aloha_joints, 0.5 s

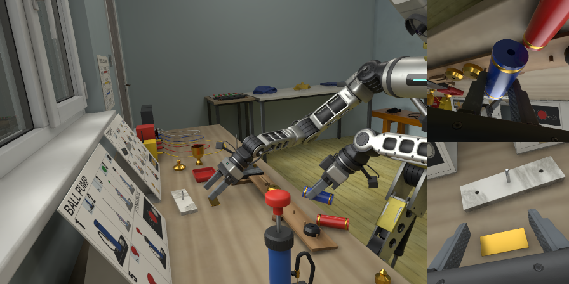R joints 36 34 -34 76 -164 52 39, 647 -339 41, 75 -16 -64, -21 -98 0, 80. L joints 67 22 -91 107 -140 53 -138, 435 -82 78, 40 -54 -74, 80 60 1, 29. Torso joints 338. Base. Camera 994 579 463, -37 -90 -25, -91 40 -8
[1.178, 0.385, -1.583, 1.873, -2.437, 0.933, -2.411, 0.27, 0.631, 0.600, -0.587, 1.329, -2.862, 0.906, 0.687, 0.72, 0.338, 0.000, 0.000, 0.000]

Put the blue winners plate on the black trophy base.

[1.113, 0.376, -1.480, 1.811, -2.412, 0.928, -2.218, 0.01, 0.631, 0.600, -0.587, 1.329, -2.862, 0.906, 0.687, 0.73, 0.338, 0.000, 0.000, 0.000]
